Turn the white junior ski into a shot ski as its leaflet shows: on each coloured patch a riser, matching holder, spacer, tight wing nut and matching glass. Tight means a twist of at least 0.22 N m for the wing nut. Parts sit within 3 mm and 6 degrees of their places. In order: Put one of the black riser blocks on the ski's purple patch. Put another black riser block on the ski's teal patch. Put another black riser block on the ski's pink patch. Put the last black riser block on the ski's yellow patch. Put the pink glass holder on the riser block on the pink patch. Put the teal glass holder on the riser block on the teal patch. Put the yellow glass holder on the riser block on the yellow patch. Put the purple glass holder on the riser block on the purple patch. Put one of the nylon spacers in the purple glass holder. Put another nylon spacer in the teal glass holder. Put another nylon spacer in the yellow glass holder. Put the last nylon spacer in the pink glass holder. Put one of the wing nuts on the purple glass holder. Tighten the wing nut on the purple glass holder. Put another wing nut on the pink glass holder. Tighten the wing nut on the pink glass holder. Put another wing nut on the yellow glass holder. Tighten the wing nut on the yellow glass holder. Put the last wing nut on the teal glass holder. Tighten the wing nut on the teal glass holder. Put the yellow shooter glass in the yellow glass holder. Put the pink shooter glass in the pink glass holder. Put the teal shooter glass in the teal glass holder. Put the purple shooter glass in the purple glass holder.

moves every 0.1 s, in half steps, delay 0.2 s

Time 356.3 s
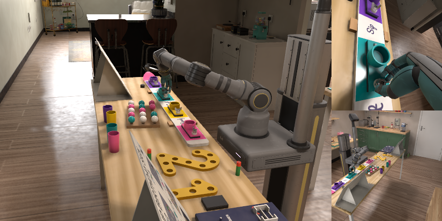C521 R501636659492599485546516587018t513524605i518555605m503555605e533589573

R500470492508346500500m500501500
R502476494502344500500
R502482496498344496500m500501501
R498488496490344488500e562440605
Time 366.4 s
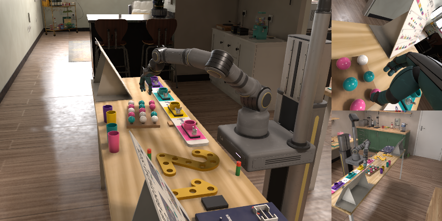C521 R477624622501600499439501579049t513508605i518570605m503570605e549572548

R422490377500420500500
R424490379498420500500e498488526
R424490379498420502500
R424490379498420502500
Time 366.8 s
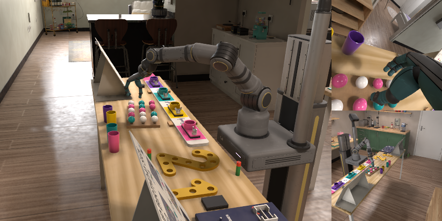C521 R464622602501600500410501545049t513508605i518570605m503570605e554566550

R426492385498424502500
R432496395498430502500
R444504413498442502500
R459512435498454502500
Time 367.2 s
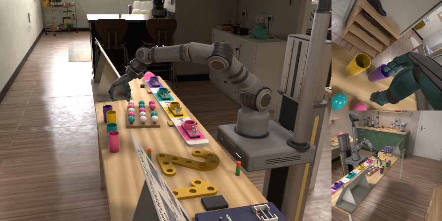C521 R452621583501600501400501502049t513508605i518570605m503570605e551567555

R473516458498470500500
hold
hold
hold
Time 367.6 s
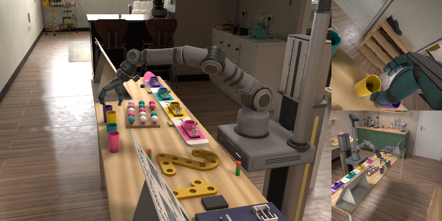C521 R445622572500600500403500477049t513508605i518570605m503570605e545571559

hold
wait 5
R500514502
R500530502
R500544502
